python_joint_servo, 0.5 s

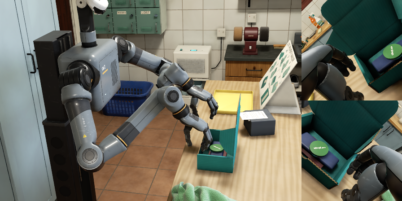R joints 16 37 -20 129 26 -94 37, 522 -190 960, -6 0 -100, 99 9 -6, 32, tips 17 23 124, 26 71 125, 6 71 125, -15 71 121. L joints 41 46 -57 129 18 -88 73, 522 48 965, 12 -1 -99, -99 7 -12, 46, tips 17 -15 123, 26 -79 125, 6 -77 124, -15 -76 121. Torso joints 658. Base. Camera 703 -1454 1688, -25 89 -39, 97 24 -5
right.servo_j([0.283, 0.651, -0.355, 2.246, 0.461, -1.646, 0.646])
right.gripper.move(0.032)
right.move_thumb(0.017, 0.023, 0.124)
right.move_index(0.026, 0.071, 0.125)
right.move_middle(0.006, 0.071, 0.125)
right.move_ring(-0.015, 0.071, 0.121)
left.servo_j([0.724, 0.795, -1.000, 2.243, 0.318, -1.542, 1.282])
left.gripper.move(0.046)
left.move_thumb(0.017, -0.015, 0.123)
left.move_index(0.026, -0.079, 0.125)
left.move_middle(0.006, -0.077, 0.124)
left.move_ring(-0.015, -0.076, 0.121)
torso.move(0.658)
base.move(0.000, 0.000, 0.000)

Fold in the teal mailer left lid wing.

right.servo_j([0.355, 0.572, -0.517, 2.175, 0.356, -1.627, 0.724])
right.move_thumb(0.017, 0.022, 0.124)
right.move_index(0.026, 0.070, 0.125)
right.move_ring(-0.015, 0.072, 0.121)
left.servo_j([0.460, 1.062, -0.727, 2.301, 0.438, -1.126, 1.276])
left.gripper.move(0.096)
left.move_thumb(0.017, 0.013, 0.122)
left.move_index(0.029, -0.104, 0.124)
left.move_middle(0.006, -0.107, 0.125)
left.move_ring(-0.018, -0.106, 0.121)
